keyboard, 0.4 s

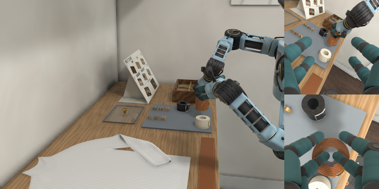R 309 495 1553, -12 81 57, 98 0 21, 21, tips 19 -19 131, 19 19 131, -19 9 128, -19 -11 129. L 268 350 1200, -7 20 98, 90 -41 15, 59, tips 19 38 131, 19 -38 131, -19 -38 131, -19 38 131. Base. Camera 629, 0 30 95, 100 0 0

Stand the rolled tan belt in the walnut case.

R> d1 r39 w40 q7 middle 0 8 -2 ring 0 -7 -2
